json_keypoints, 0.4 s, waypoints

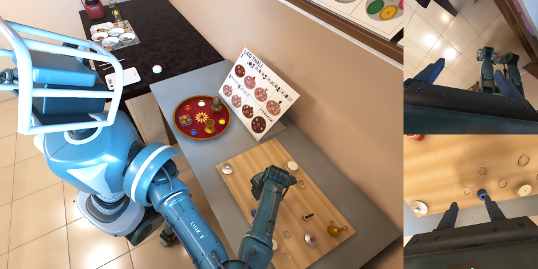R 232 -514 101, 0 0 -100, -53 -85 0, 58. L 247 329 238, 0 0 -100, 0 -100 0, 110. Base. Camera -62 -446 848, 48 31 -82, 52 -85 -1
{"right": {"points": [231.8, -514.9, 221.2, 252.7, -481.2, 101.4, 211.4, -547.8, 101.0]}, "left": {"points": [247.1, 328.7, 358.0, 247.3, 263.7, 238.0, 247.1, 393.7, 238.0]}, "base": [0.0, 0.0, 0.000]}

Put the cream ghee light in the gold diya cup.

{"right": {"points": [124.5, -630.0, 185.6, 145.5, -596.1, 65.8, 104.3, -662.7, 65.4]}, "left": {"points": [247.1, 328.7, 358.1, 247.3, 263.7, 238.1, 247.1, 393.7, 238.1]}, "base": [-0.1, 0.1, 0.000]}
